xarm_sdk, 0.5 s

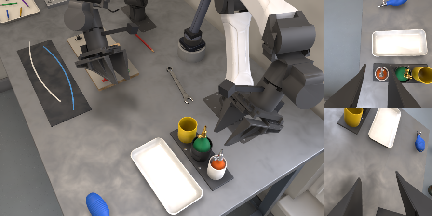R 327 117 145, 10 67 -74, 74 44 50, 61. L 232 435 198, 54 8 -84, -15 -97 -19, 42. Camera 540 687 747, -33 -54 -77, -86 52 0
right.set_servo_cartesian([326.9, 116.8, 145.0, 145.8, -26.9, 137.8])
right.set_gripper_position(695)
left.set_servo_cartesian([232.1, 435.4, 198.4, -167.5, -30.6, -15.2])
left.set_gripper_position(477)

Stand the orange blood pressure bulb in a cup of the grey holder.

right.set_servo_cartesian([326.9, 116.8, 145.0, 145.8, -27.0, 137.9])
left.set_servo_cartesian([238.8, 423.4, 220.4, -164.4, -32.5, -16.6])
